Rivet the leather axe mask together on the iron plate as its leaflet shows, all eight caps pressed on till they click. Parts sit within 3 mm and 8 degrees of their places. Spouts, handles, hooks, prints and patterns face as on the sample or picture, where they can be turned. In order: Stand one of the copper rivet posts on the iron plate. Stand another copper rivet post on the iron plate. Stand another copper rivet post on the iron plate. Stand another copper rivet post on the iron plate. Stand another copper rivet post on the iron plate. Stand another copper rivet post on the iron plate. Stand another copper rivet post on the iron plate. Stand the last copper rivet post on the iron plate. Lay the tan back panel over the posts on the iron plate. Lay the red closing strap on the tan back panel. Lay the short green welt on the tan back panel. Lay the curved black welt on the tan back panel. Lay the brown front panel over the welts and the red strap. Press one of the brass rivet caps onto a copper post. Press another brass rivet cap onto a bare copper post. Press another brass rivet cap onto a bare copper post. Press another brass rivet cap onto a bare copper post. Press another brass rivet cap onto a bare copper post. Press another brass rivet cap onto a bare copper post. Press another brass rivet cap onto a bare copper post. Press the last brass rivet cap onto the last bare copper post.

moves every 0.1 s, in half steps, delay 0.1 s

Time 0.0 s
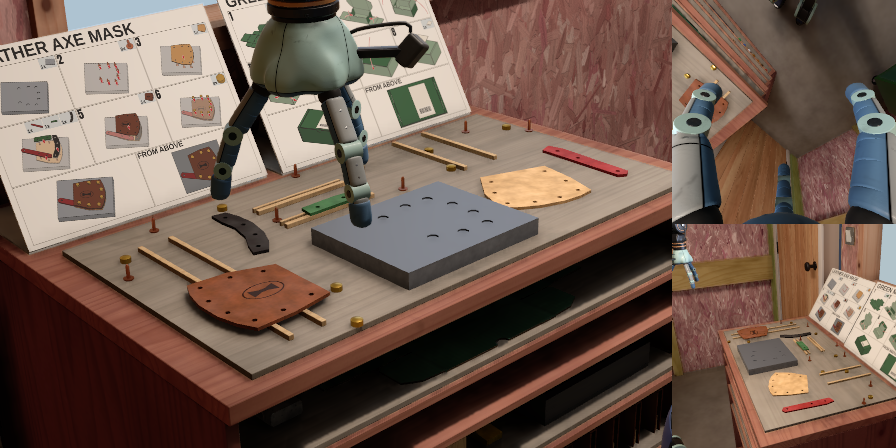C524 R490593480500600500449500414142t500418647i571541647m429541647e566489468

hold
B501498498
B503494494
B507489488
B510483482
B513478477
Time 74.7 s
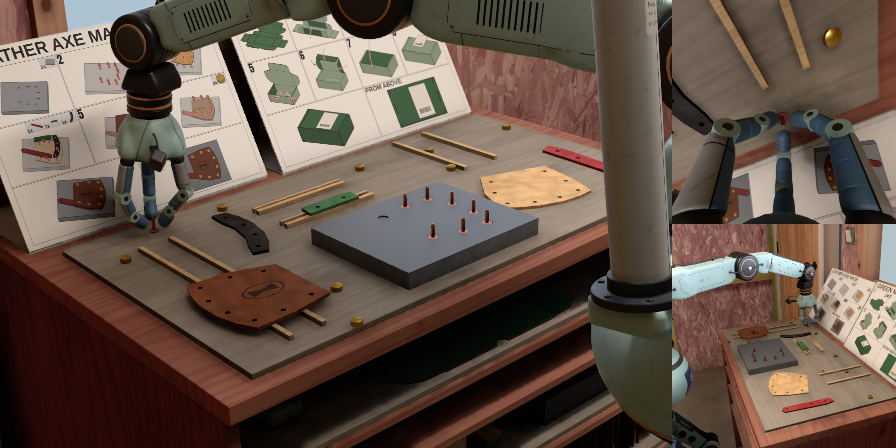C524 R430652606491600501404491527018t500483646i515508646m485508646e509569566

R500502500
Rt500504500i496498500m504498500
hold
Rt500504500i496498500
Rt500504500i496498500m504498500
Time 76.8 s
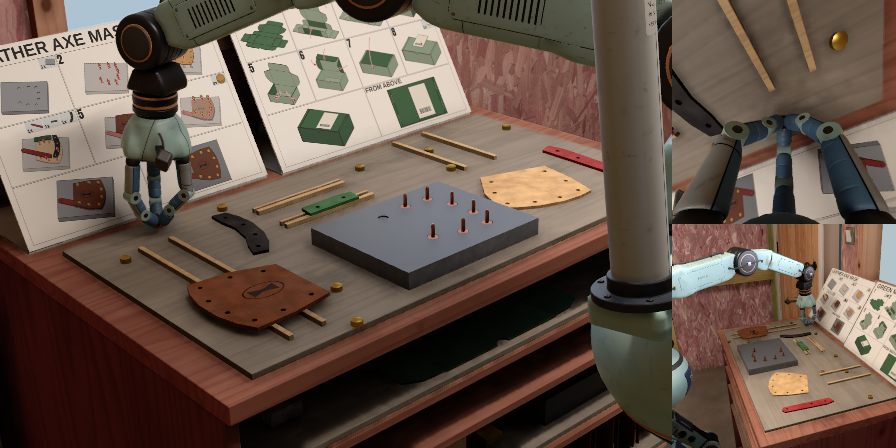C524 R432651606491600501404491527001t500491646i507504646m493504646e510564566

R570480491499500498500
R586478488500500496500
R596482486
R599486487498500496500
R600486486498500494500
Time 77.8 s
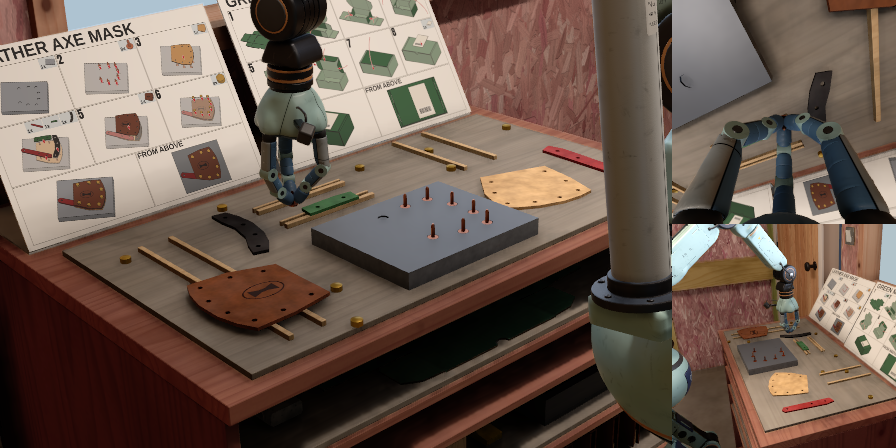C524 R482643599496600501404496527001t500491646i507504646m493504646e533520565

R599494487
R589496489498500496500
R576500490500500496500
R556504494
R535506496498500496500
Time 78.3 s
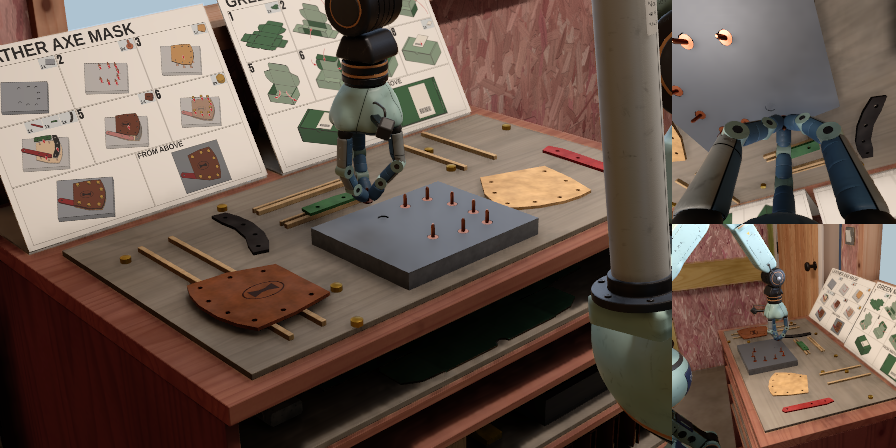C524 R506642596499600501404499528001t500491646i507504646m493504646e545509563

R518504497
hold
hold
hold
R501512502
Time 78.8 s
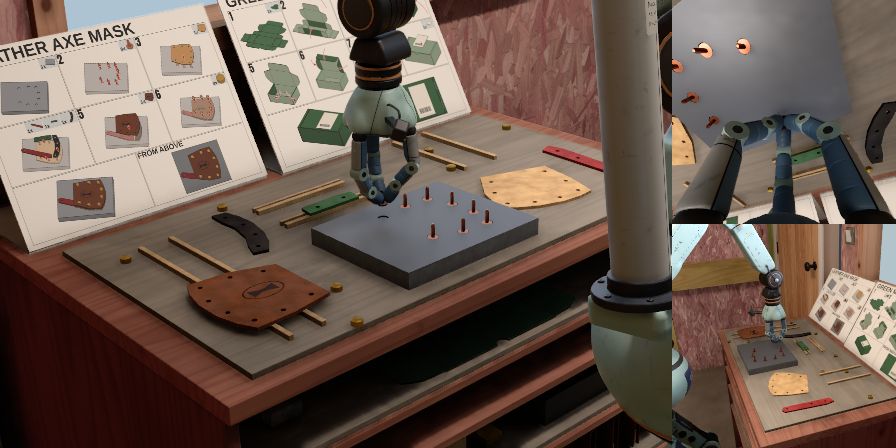C524 R509643596500600500404500528001t500491646i507504646m493504646e546509563

R501522502
R500522500
R500516500
R500510500
R500508500
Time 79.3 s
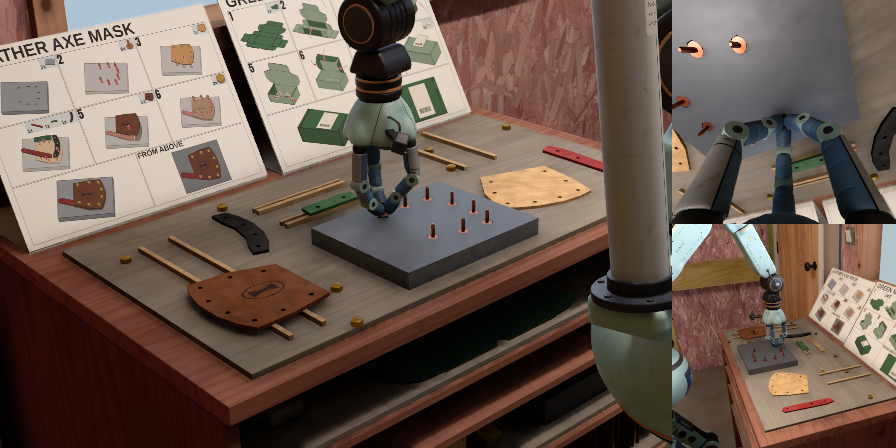C524 R509647596500600500404500528001t500491646i507504646m493504646e544511565

R500506500
R500504500
hold
hold
Rt500504498i494497497m505498498
Rt500502499i498499499m502499499
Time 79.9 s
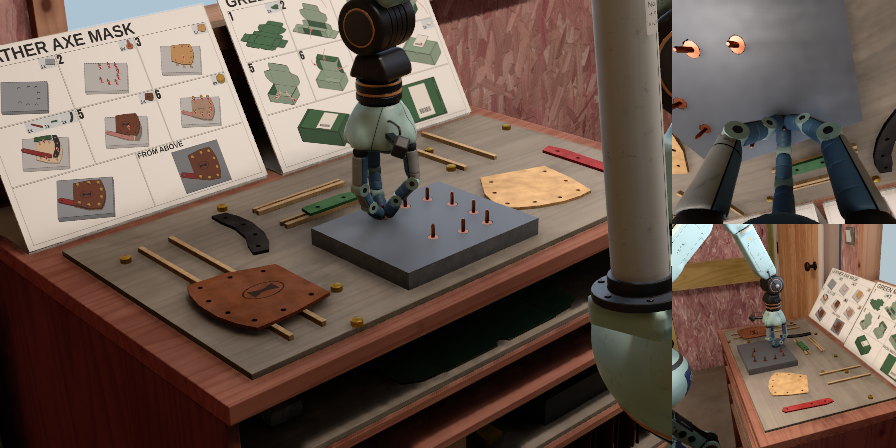C524 R509648596500600500404500528001t500491646i507504646m493504646e544512566

R500500500t500499500i501501500m499500500
Rt500497500i503502500m497501500
Rt500495500i504502500m496502500
Rt500493500i506504500m494504500
Ri505503500
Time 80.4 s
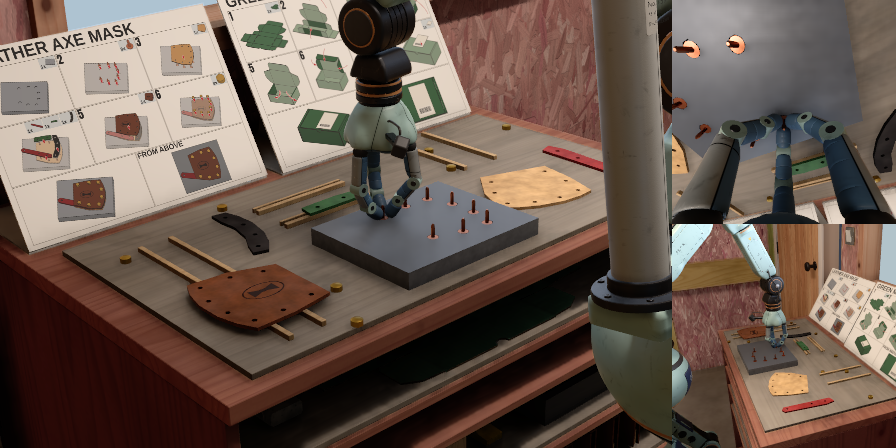C524 R509648596500600500404500528006t500488646i510506646m491505646e544512566

hold
hold
hold
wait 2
R503488501t500499500m499501500
R508476503500504500500t500493500i506503500m494504500
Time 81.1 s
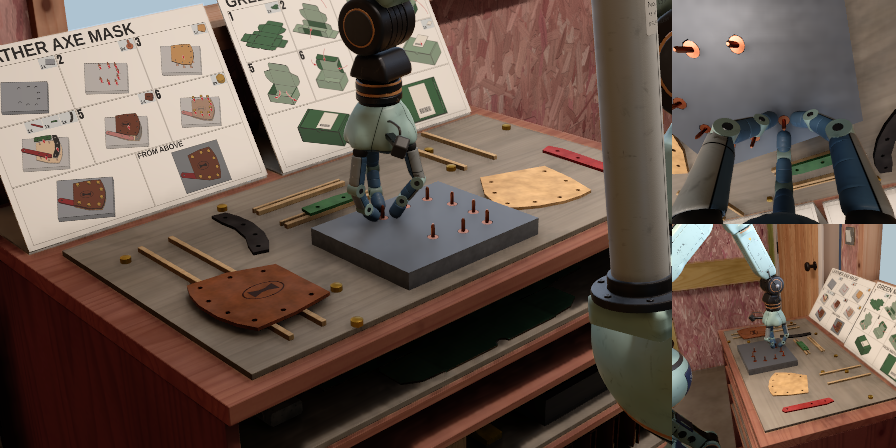C524 R509648596500600500404500528018t500483646i515509646m486508646e544512566

R524466510498512496500t500492500i507504500m493504500
R542462517497520493500t500494501
R565468527495532489500t500486501i513508501m487507501
R582476535495540487500t500494500i506503500m494503500
R592484540492546486500t500485499i514508500m486508500
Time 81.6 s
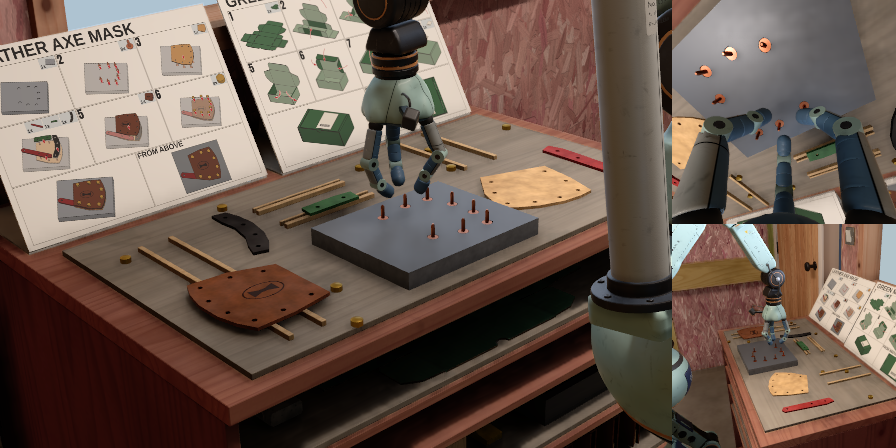C524 R518640599505600498409505542037t500473647i523513646m478513646e550507565

R594492539489546485500t500497500i504502500m496502500
R594500539489546485500t500486500i512507500m487507500
R592506540490546487500t500495500i505503500m495503500
R592510540488544488500t500484500i514508500m486508500
R592512540487544490500t500496500i504503500m496503500
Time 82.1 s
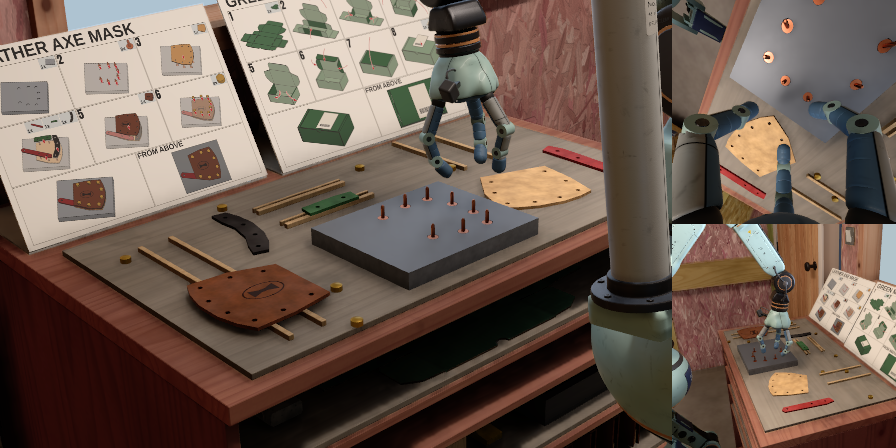C524 R544638610513598484437520575069t500457647i536521647m463521647e559508573

R587514537488542492500t500486500i512507500m488508500
R577518533489536494500t500479500i519511500m481511500
R556518525491526495500t500468500i528516500m472516500
R537516515494518496500
R518510506
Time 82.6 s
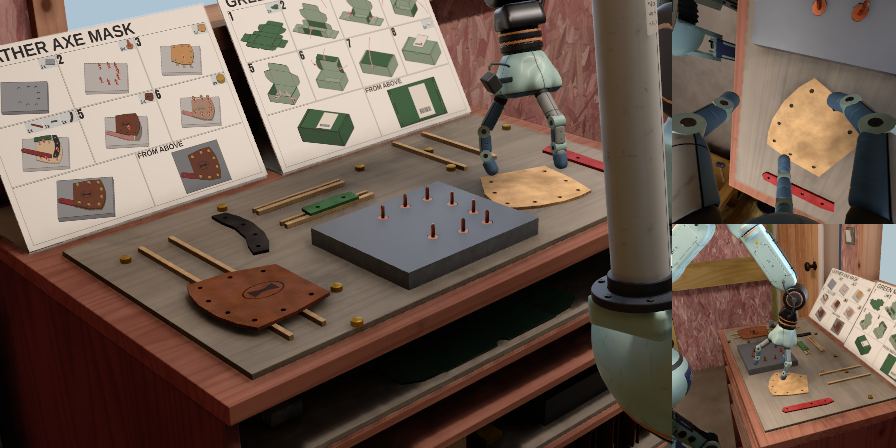C524 R565642618511594469468533589121t500431648i559534648m441534648e569515585

Rt500497499
hold
hold
hold
hold
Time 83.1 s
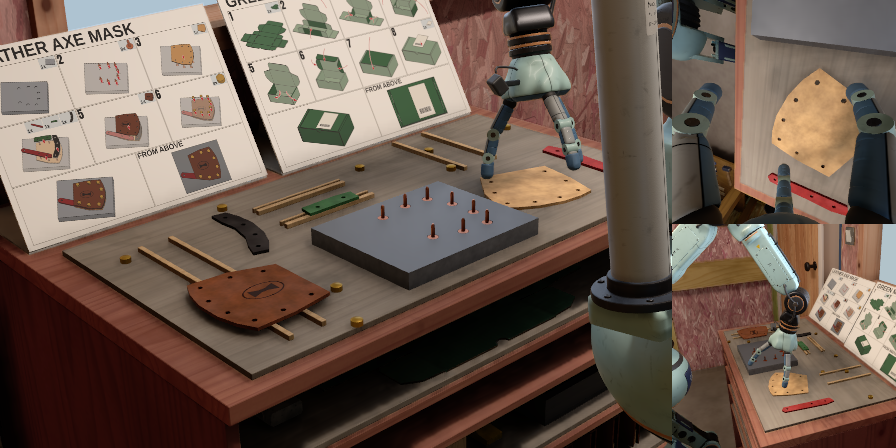C524 R567643619510594468472534590142t500418646i571541647m429541647e570516587

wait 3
R501500502
hold
R500500500
hold
R500502500
R500514500
R501526502
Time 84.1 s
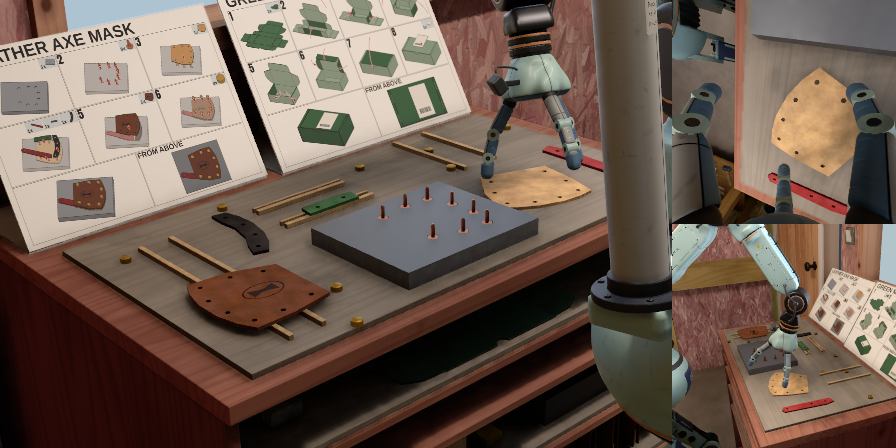C524 R567643619511594468472534590142t500418646i571541647m429541647e570516587

R501528502
R500524500
R500516500
R500512500
R500508500
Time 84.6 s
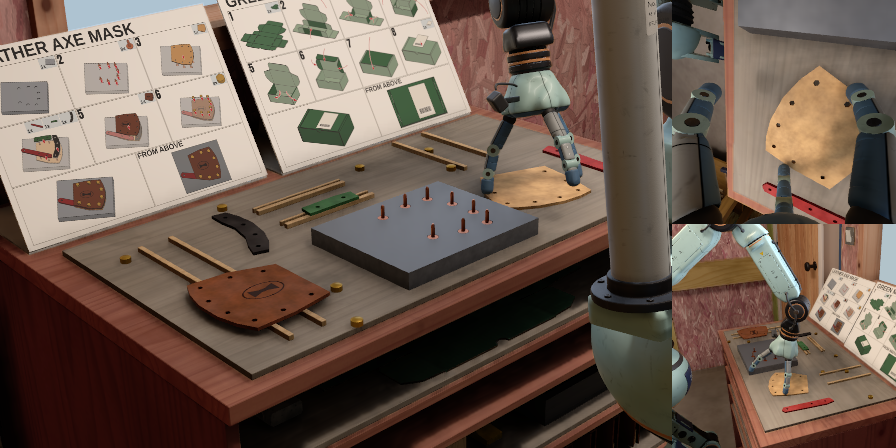C524 R567649619511594467472534590142t500418646i571541647m429541647e569520590

hold
hold
Rt500506500i495497500m505497500
R499500503t500513500i489494500m511494500
Rt500512500
R499500503t500504501i498500501m502500501
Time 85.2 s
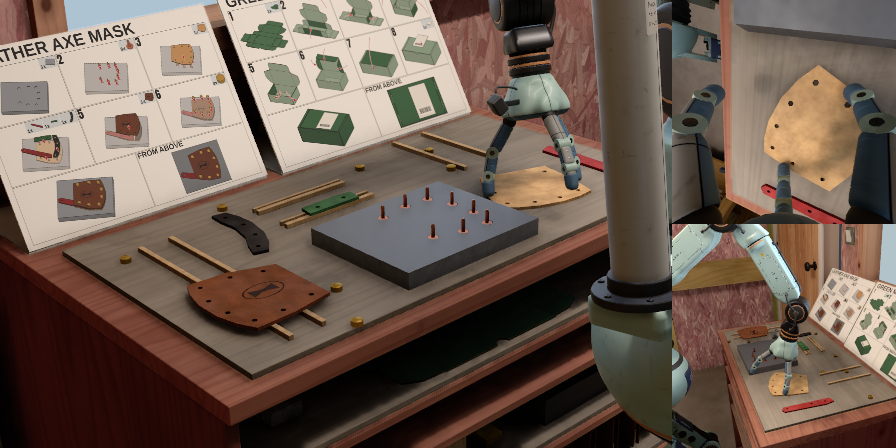C524 R567650620510594468472534590139t500424647i569538646m431538646e569520590

R499500503t500497502i493499504m507499504
R499500503t500499502i489497505m511497505
R499500503
R499500503t500504500i488495502m512495502
R499500503i488496502m512496502
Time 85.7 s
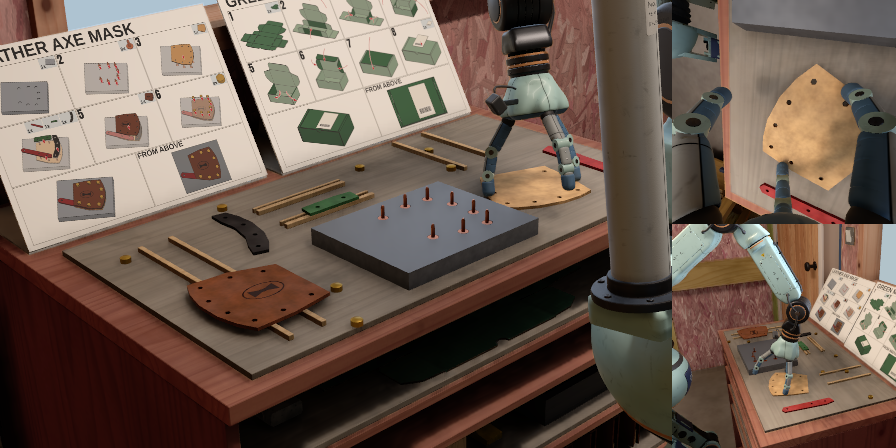C524 R567650620510594468472534590136t500428649i568537647m431537647e569521591

R499498503
R499496503
R500492500
R500488500
R500486500
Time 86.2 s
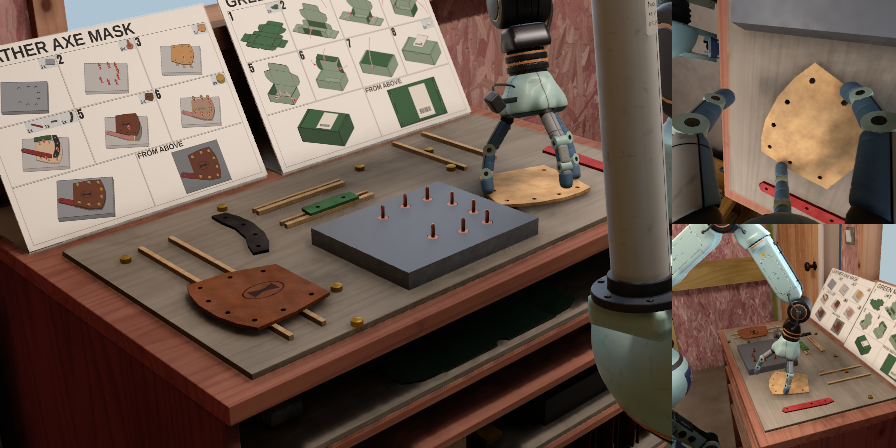C524 R567649621511594468472534590133t500431648i569535647m431535647e569521591

hold
hold
hold
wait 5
R500492500
R497486499500496500500
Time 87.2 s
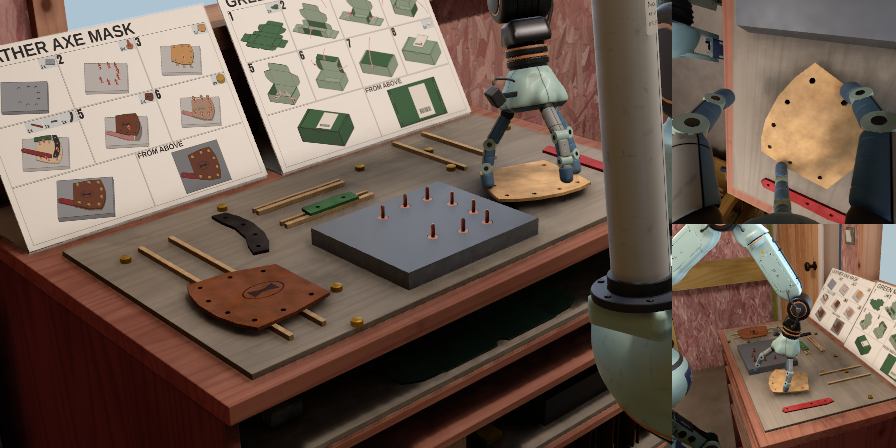C524 R567648621511594468472534590133t500431648i569535647m431535647e569520590

R491480495500488500500
R485474491500478500500
R479472485500466500500
R473474481500458500500
R467476477500450500500
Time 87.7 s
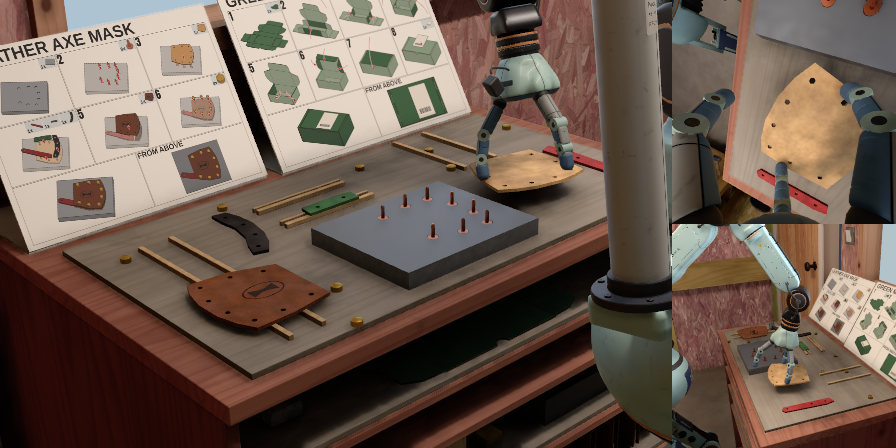C524 R564642619516594470457534584133t500431648i569535647m431535647e567515585

R462478477500442500500
R461482475500440500500
R461484475500440500500
R463486474500440500500
R461488475500440500500
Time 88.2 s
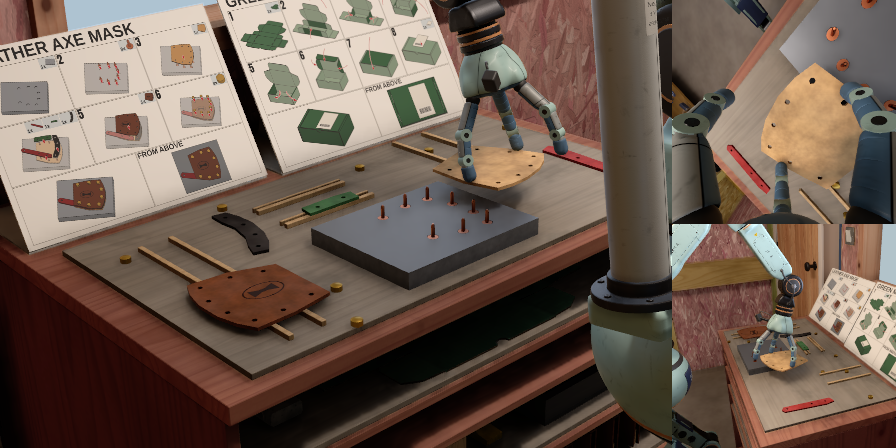C524 R555637613529594482421534551133t500431648i569535647m431535647e560510575

R461490475500442500500
R463492474500442500500
R463492474500440500500
R465494473500440500500
R465498473500440500500
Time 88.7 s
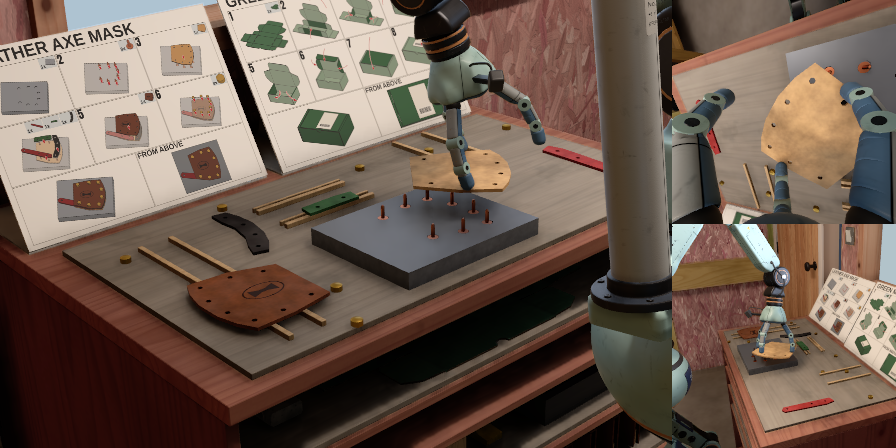C524 R545634606534594501406534500133t500431648i569535647m431535647e555505566

R464502476500442500500
R467506477498446501500
R469510478498450501500
R478514483500464500500
R487516490500478500500
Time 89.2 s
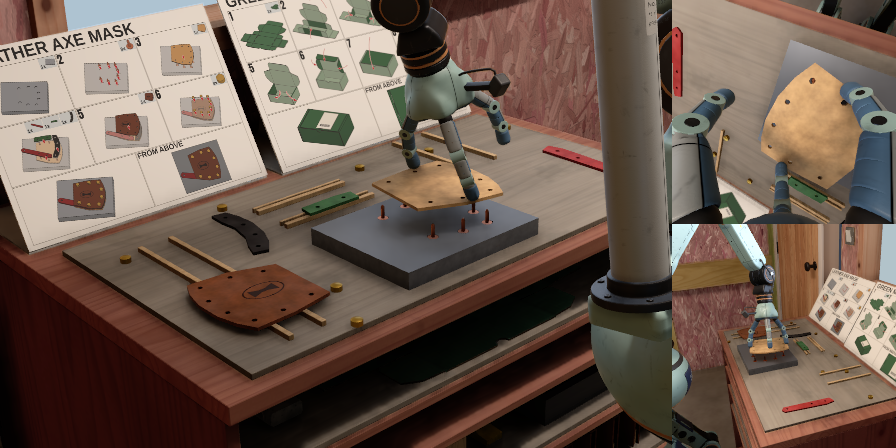C524 R535635600529594518420534452133t500431648i569535647m431535647e552503559

R494512496500488500500
hold
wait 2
R500500500
hold
hold
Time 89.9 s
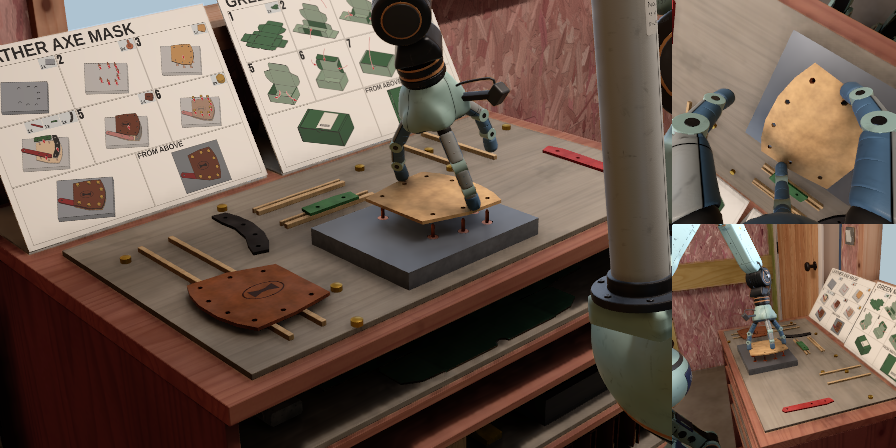C524 R533637599528594521425535443133t500431648i569535647m431535647e550504559

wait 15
R500508500499500503500
R503514501498500505500
R503514501497500503500
R500510500
R500510500
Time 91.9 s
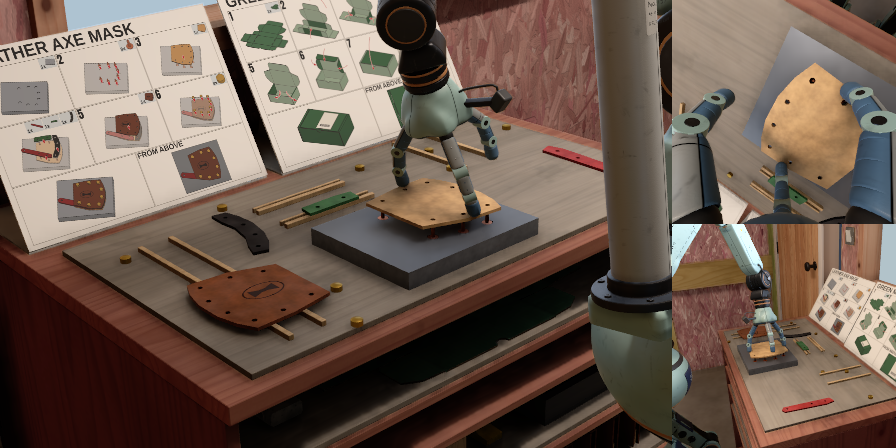C524 R534640599525595520425532443133t500431648i569535647m431535647e550505560

R500510500
R500514500
R500518500
R500516500
R500512500
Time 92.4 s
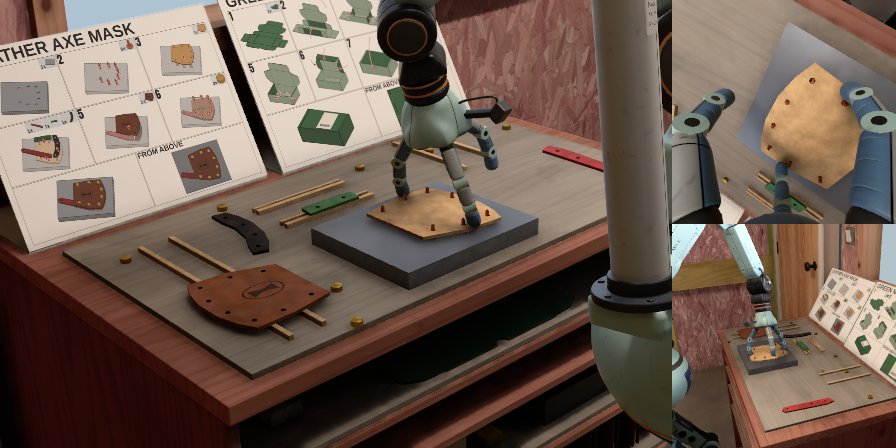C524 R534644599526595520425532443133t500431648i569535647m431535647e548507562

hold
hold
Ri488498503m512498503
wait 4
R500500500t500499500i490498503m511498503
R500498500t500495500i495501502m506500502
R503498501t500489499i500504501m500504501
R503496501t500488498i502505500m497505500
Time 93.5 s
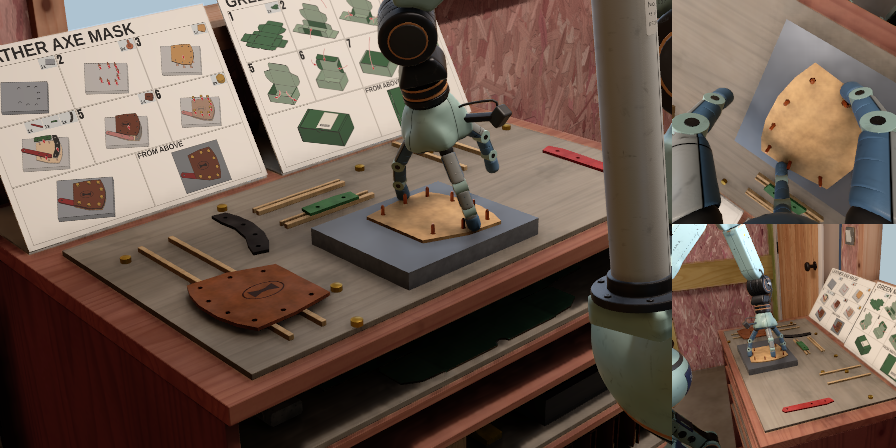C524 R534645599525595519425532443135t500428648i569536647m432535647e547508562

R501498502i503505499m497506499
Rt500497499i503504499
Rm500501500
Ri500501500
R500498500
R503490501
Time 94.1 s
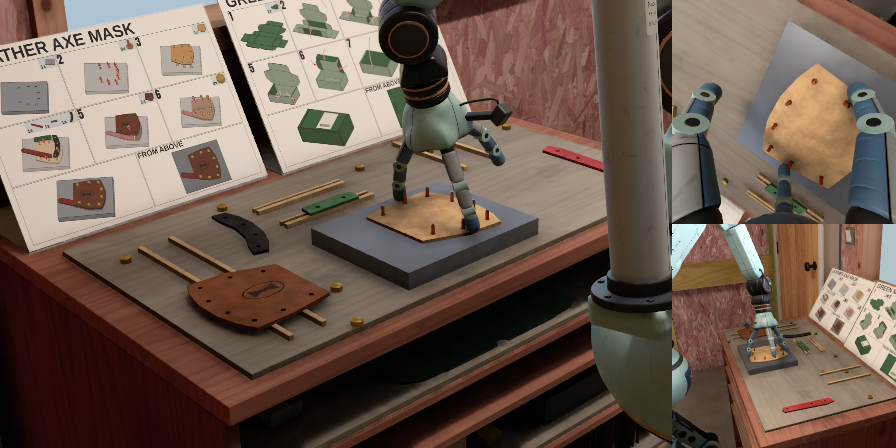C524 R534644599525595520425532443142t500418646i572541647m429541647e547507562

R506482504t500506500i494497500m505497500
R518474516499502503500t500512500i489494500m510494500
R531472533496500506500t500512500m510494500
R549476549494500507500t500509499i491495499m509495499
R561486559494502507500t500506500i491494500m509495500
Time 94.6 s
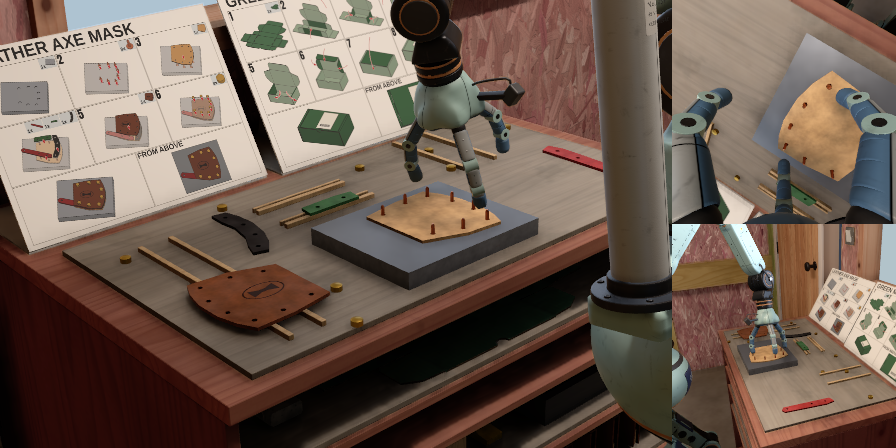C524 R539639604523596518424529442124t500430647i561536647m439535647e553504562

R564496566495502509500t500505500i490494500m509495500
R567502567493500509500t500505500i490494500m510494500
R567508567493500509500t500506500i490494500m510494500
R566510566494500507500t500507500i490494500m510494500
R565514564494500507500t500508500i490494500m510494500
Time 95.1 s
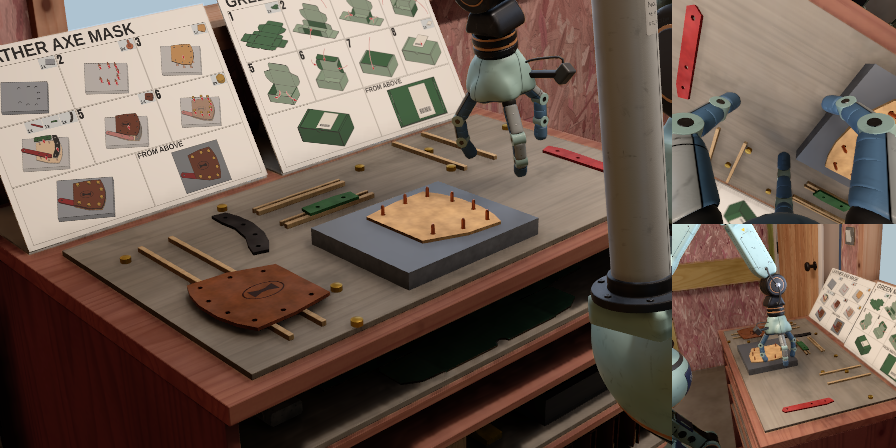C524 R557639622514598511421518442097t500439647i547527647m453527647e564504570

R564516565495500509500t500509500i490494496m510494496
R565518564495500509500t500509500i490494491m510494492
R565520564494500507500t500509500i489494487m511494487
R565522564494500507500t500511497i494496492m509495490
R562524561495500509500t500512492i496498494m504498494
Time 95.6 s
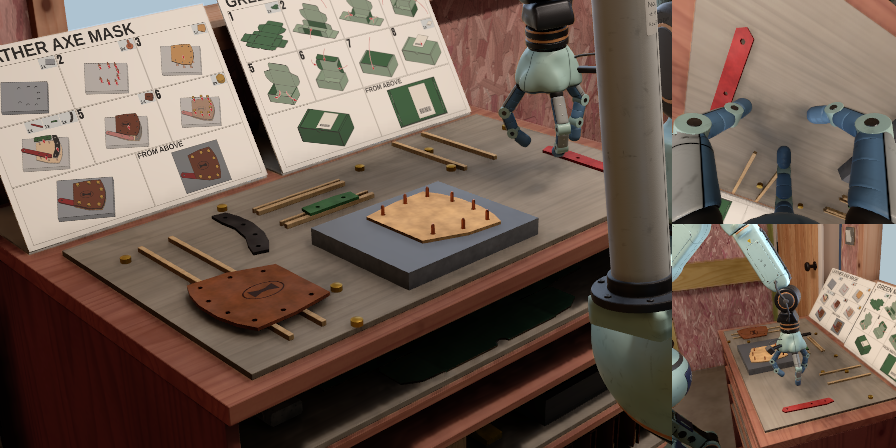C524 R574644639507600504420508441062t500452647i530517637m470517637e573511583

R558526556497500508500t500512489i498499497m502499497
R551524550496500506500t500510491i499500499m500500499
R537520537497500503500t500506500i496498498m504497498
R523518523499502503500t500497504i499500500m501500500
R511512511t500499500
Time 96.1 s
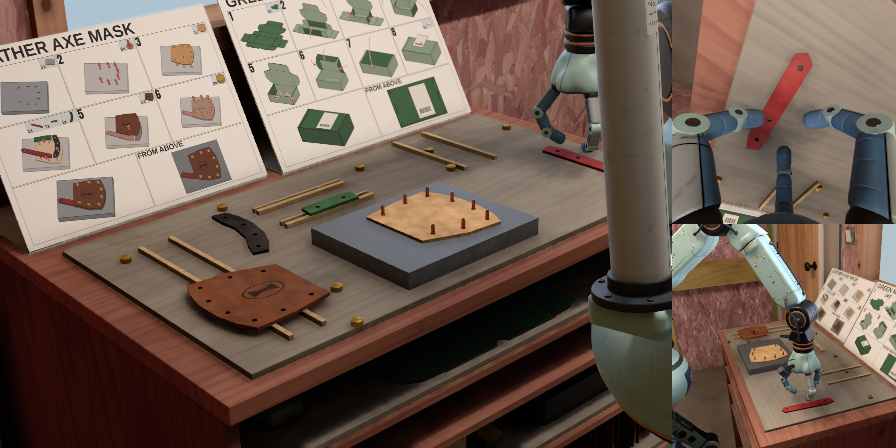C524 R587650652501600500419500441046t500468637i526515632m474515632e582521594

Rt500501496i500499500m500501500
Rt500504496i497498498m503498498
Rt500502496i501500500m499500500
R500502500
R500512500
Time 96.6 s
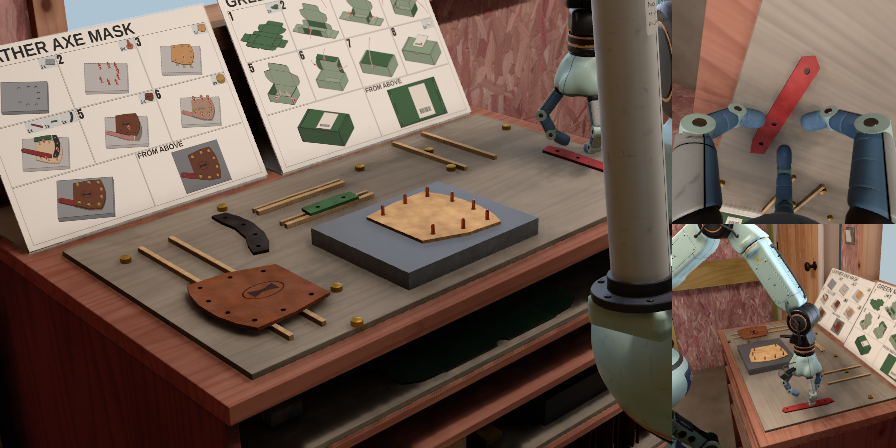C524 R588651653500600500419500442043t500469634i525514632m475514632e583523596

R500524500
R500528500
R500524500
R499518498
R500512500
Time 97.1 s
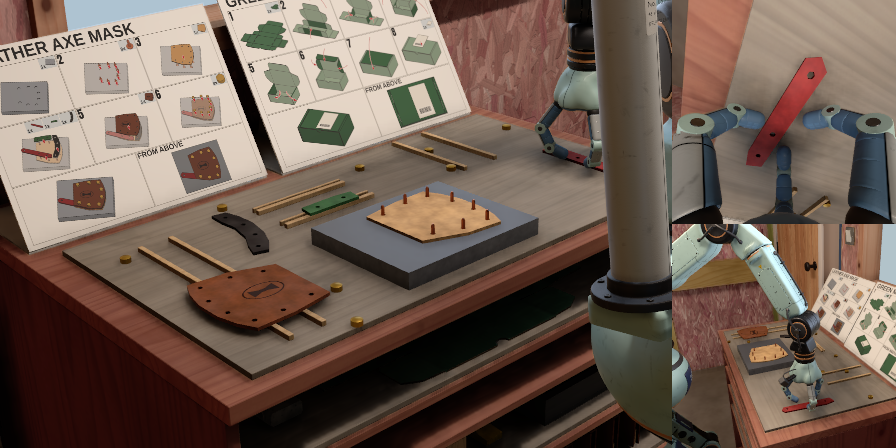C524 R588657653500600500419500442046t500469633i527515632m474515632e583527598

R500506500
R500502500
Rt500505500i495497500m505497500
Rt500511500i490494500m510494500
Rt500510500i490494500m510494500
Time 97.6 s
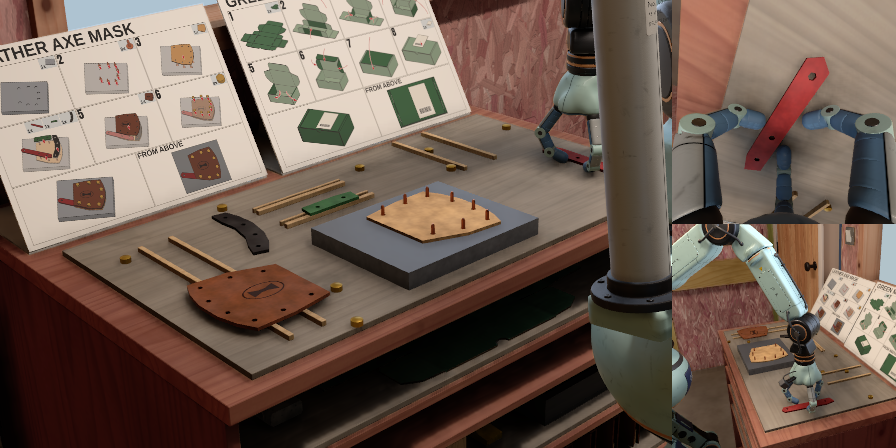C524 R588658653500600500419500442041t500471633i525514633m475514633e583528599

Rt500509500
Rt500501498i500499498m500499498
Rt500501497i500498497m499498497
Ri501498497m499497497
Rt500505498i498496499m502496499
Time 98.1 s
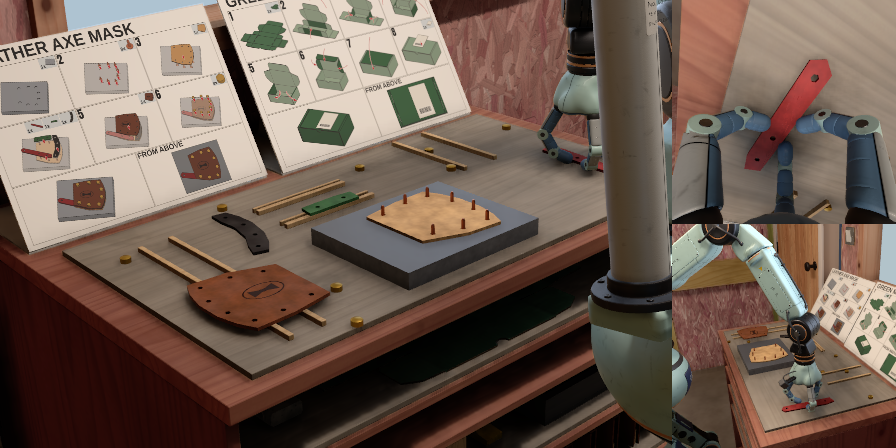C524 R588658653500600500419500442031t500475632i519512632m481513632e583527599

Rt500504499i498497499m503497499
hold
hold
R500498500
R497494499
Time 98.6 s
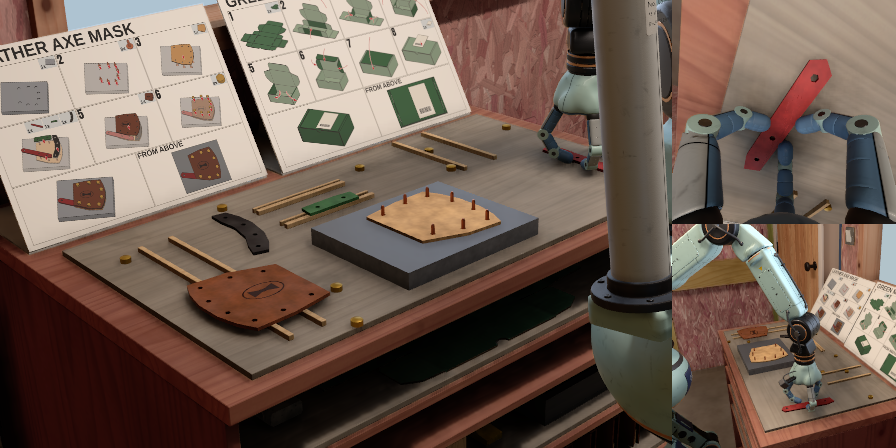C524 R588658653500600500419500442030t500475633i519512632m482512632e583527599

R493488494500504500500
R488484488500508500500
R479480476500516500500
R468478464500526500500
R450476447500538500500
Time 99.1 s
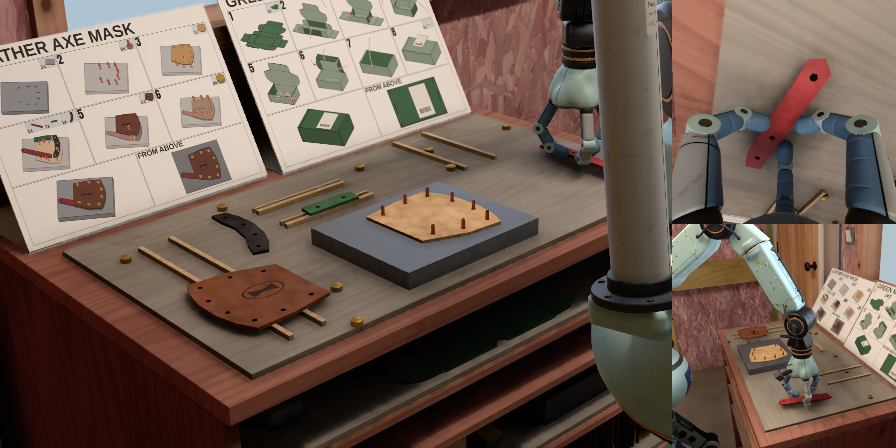C524 R585654649500600500414501450029t500475633i518511631m482512632e582524596

R438478435500548500500
R433480426498552501500
R432482424499554503500
R431484423498556501500
R428486421498558501500
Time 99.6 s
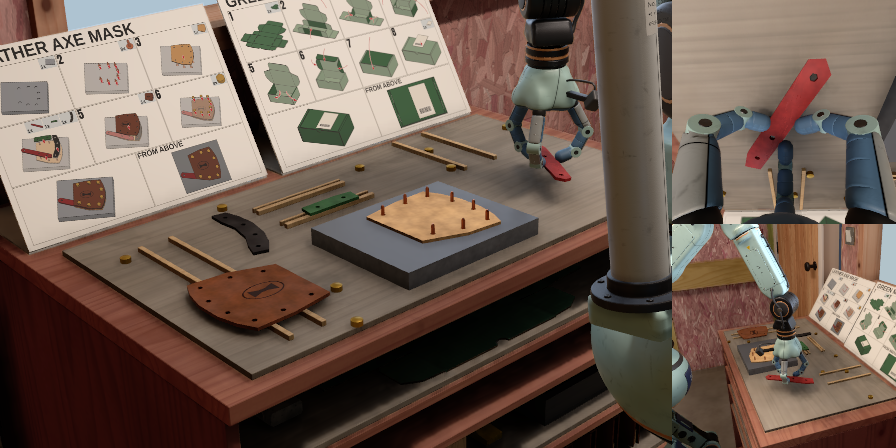C524 R567648630500600501400500494029t500475633i518511631m482512632e573513585

R427488424500558500500
R429490423500556500500
R430490421498556501500
R429492423499556503500
R428492421499558503500
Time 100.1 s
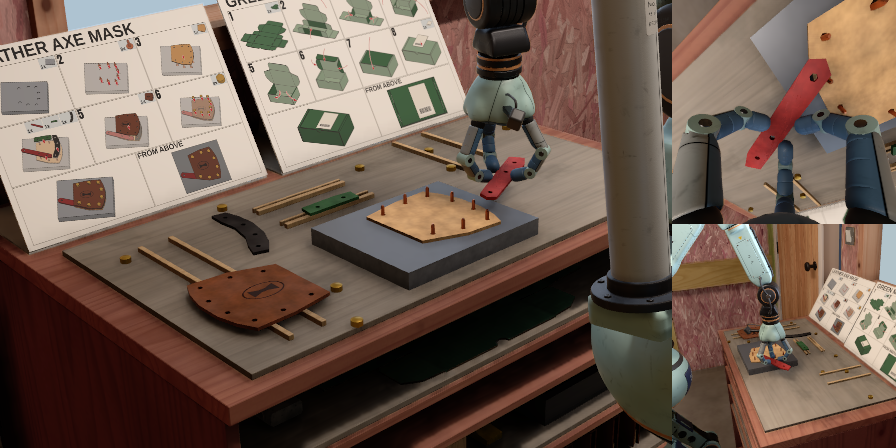C524 R548645609501600501411500546029t500475633i518511631m482512632e563506573

R428494421498558501500
R428496421498558501500
R430498425499556503500
R434500430499552503500
R442502438498544501500
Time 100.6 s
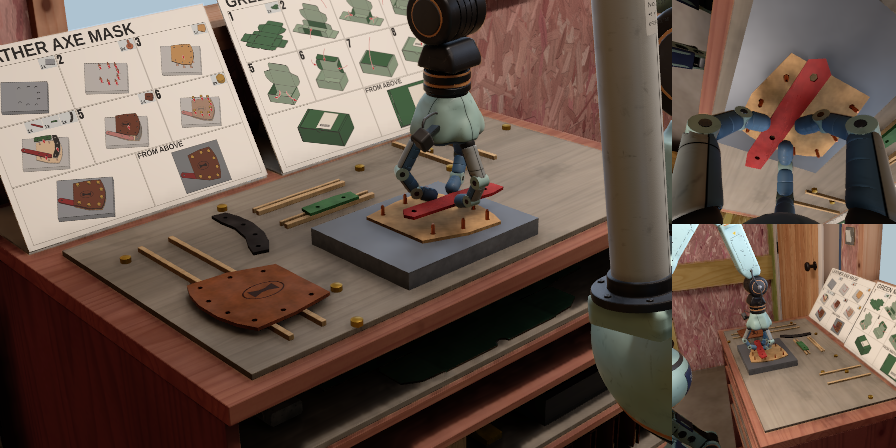C524 R529644588500600501446499584029t500475633i518511631m482512632e555503562

R457506453498534501500
R470508469498524501500
R485504485499512503500
hold
Rt500505498i500498500m500496499
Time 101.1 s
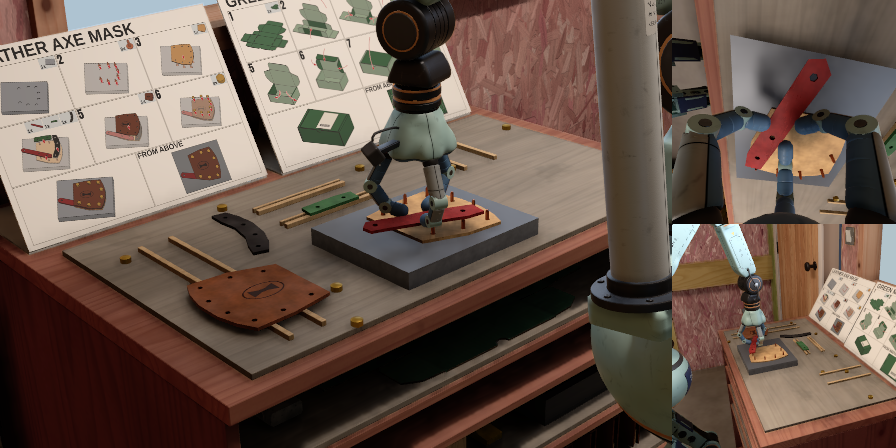C524 R520645579500600500467500594029t500475633i518511631m482512632e549504557

hold
R500502500499500498500
R500504500502500495500
R500506500503500492500
R500508500
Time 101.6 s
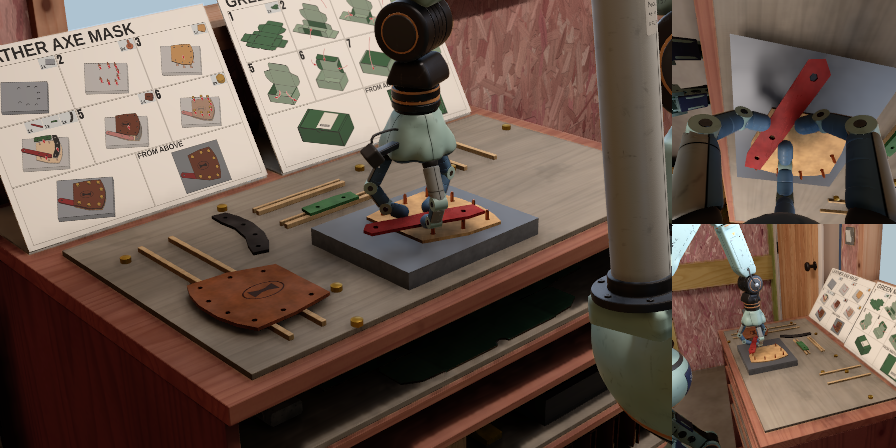C524 R520646579502600501467500594029t500475633i518511632m482512632e549504557

R500510500501500497500
R500510500
R500510500
R500512500
R500512500
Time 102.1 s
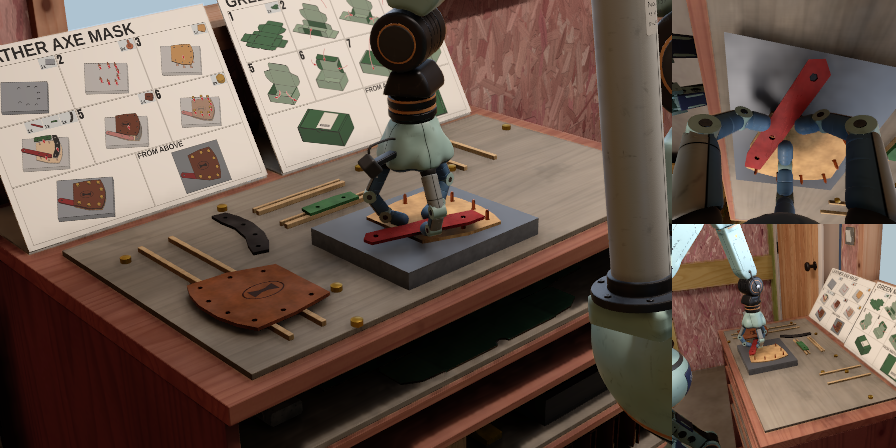C524 R520648579504600502467500594029t500475633i518511632m482512632e546506558

R500510500
R500508500
hold
Rt500504498i499498499m501497499
hold
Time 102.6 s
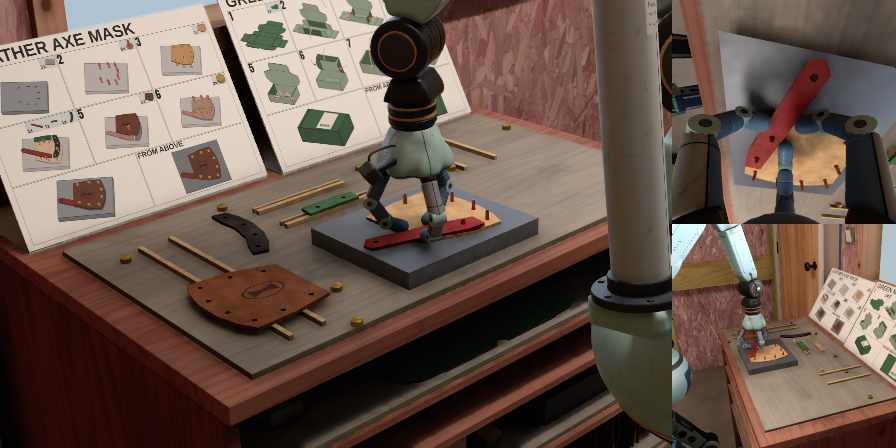C524 R520650579504600502467500594029t500475633i518511632m482512632e545507559

hold
Rt500503498i500499499m500498499
Rt500499499i503501500m497500500
Rt500495500i508503501m492502501
Rt500494500i509504501m491503501
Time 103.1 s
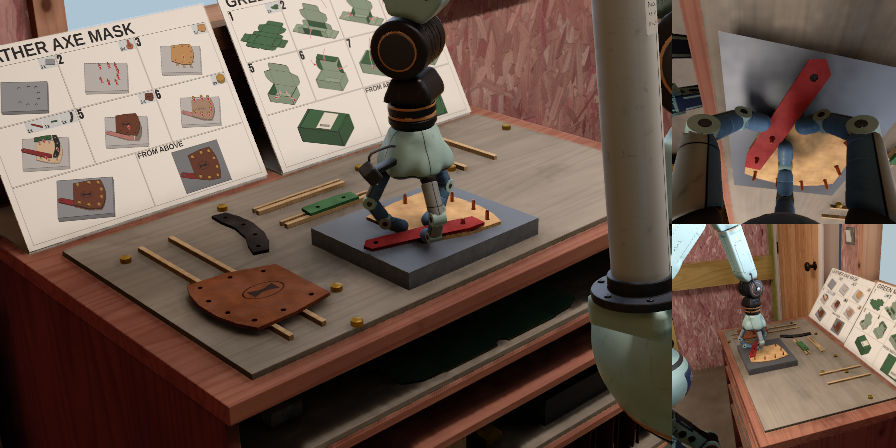C524 R520650579504600502467500594031t500475632i519512632m481512632e545507559

hold
hold
hold
hold
R496494506
R493486514500498500500
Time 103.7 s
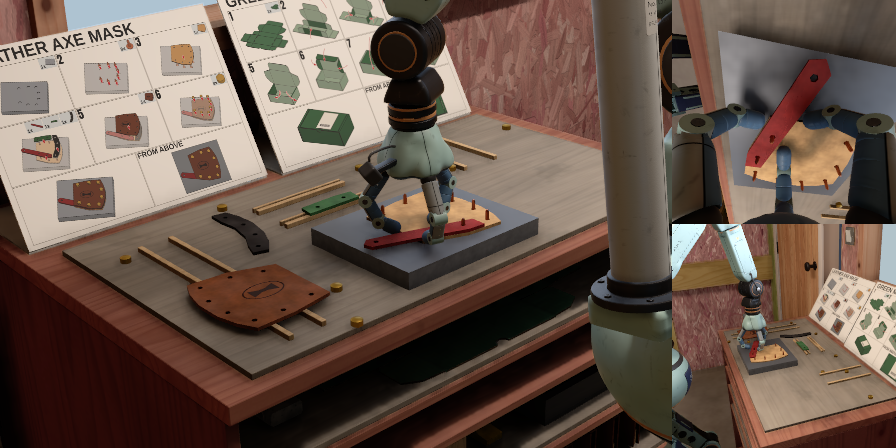C524 R520650579504600502467500594046t500469633i527516633m473515633e545507560

R481482527501494502500
R470480543501490502500
R459482558498486501500
R451484570498482501500
R445490581499480503500
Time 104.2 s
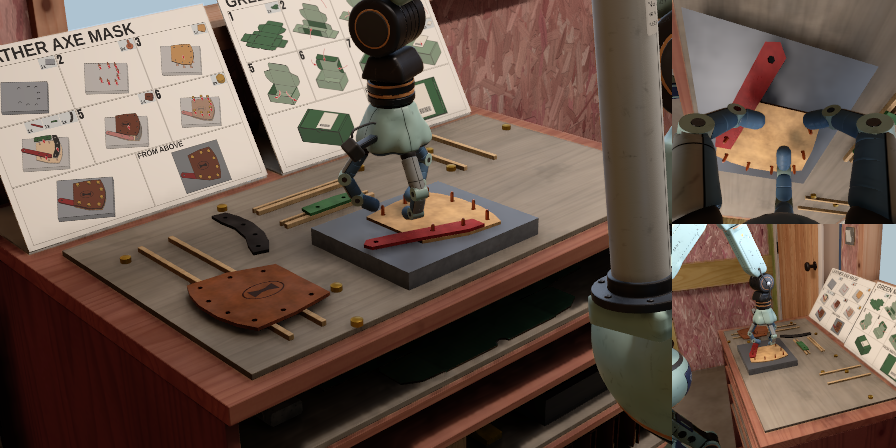C524 R512645590503600501459500591046t500469633i527516633m473515633e546508561

R439492588499480503500
R439498588499480503500
R440504585501480502500
R447510576501482502500
R457516563501484502500
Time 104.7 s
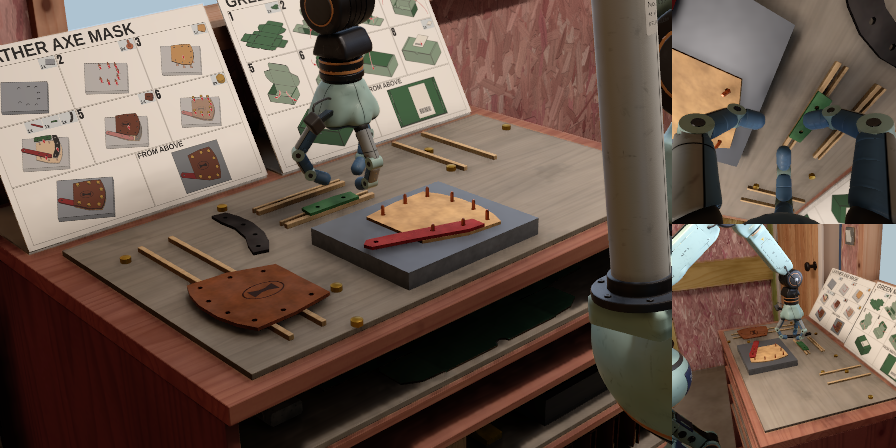C524 R496645613502600500442501582046t500469633i527516633m473515633e540518571

R472520542501490502500
R485522521501496502500
R493514509501498502500
hold
hold
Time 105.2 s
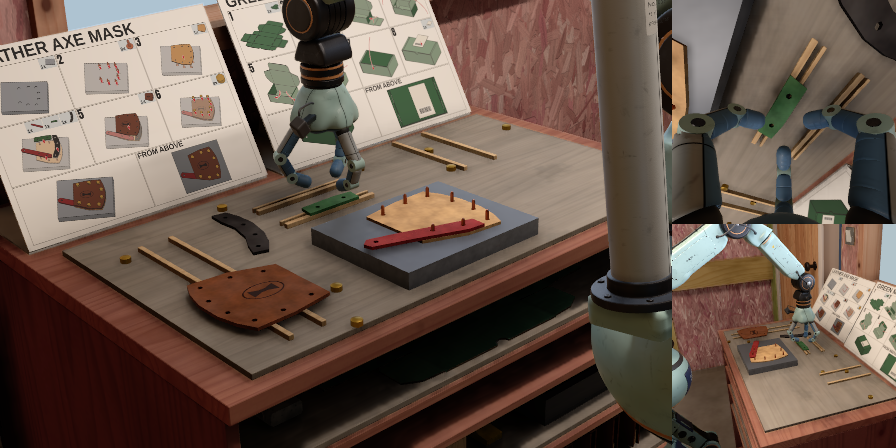C524 R491649621500600500437500578046t500469633i527516633m473515633e536528576

hold
R500514500
R500526500
R500528500
R500522500
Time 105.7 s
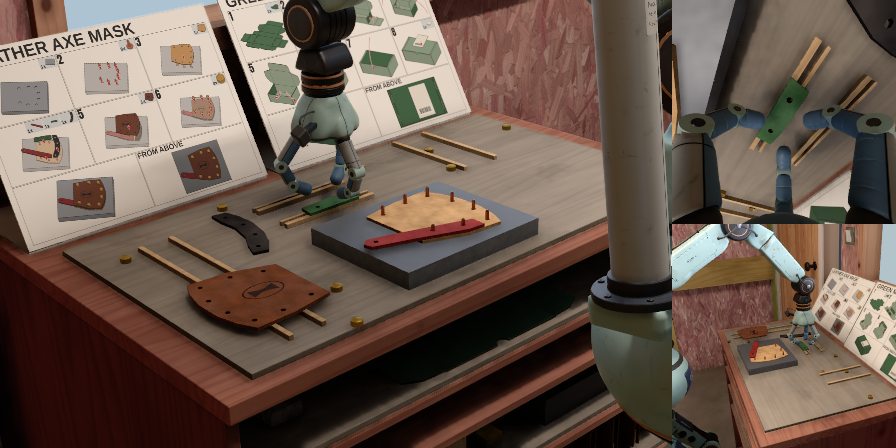C524 R491653621500600500437500578046t500469633i527516633m473515633e535529577

R502518499
R500512500
R500506500
hold
R500500500
